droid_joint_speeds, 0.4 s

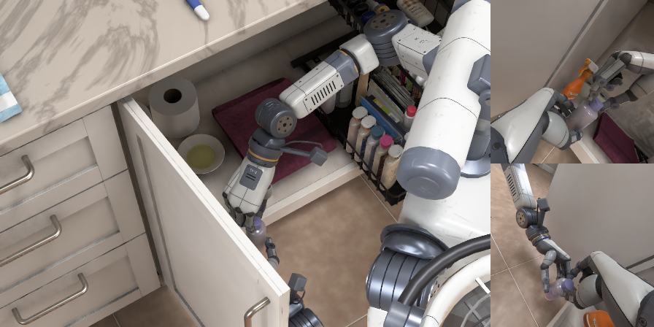R joints 54 37 -82 99 83 -44 -32, 372 4 181, -3 8 -100, 12 99 7, 8, tips 14 29 125, 19 60 126, 7 45 70, -10 41 62, -22 40 56. L joints -13 21 -35 83 20 17 71, 367 13 114, 34 -90 -28, -93 -36 -1, 32, tips 14 -22 124, 20 -69 125, 3 -69 125, -13 -66 121, -28 -66 110. Torso joints 55. Camera 41 672 1585, 24 -47 -85, -91 -42 -2

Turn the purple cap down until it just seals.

[0.00, 0.00, 0.00, 0.00, 0.00, 0.00, 0.00, 0.85, -0.014, -0.046, 0.010, -0.004, 0.044, 0.012, 0.000, 0.000, 0.000, 0.000, 0.000, 0.000, 0.000, 0.000, 0.000, 0.00, 0.00, 0.00, 0.00, 0.00, 0.00, 0.00, 0.82, 0.000, 0.000, 0.000, 0.000, 0.000, 0.000, 0.000, 0.000, 0.000, 0.000, 0.000, 0.000, 0.000, 0.000, 0.000, 0.000]
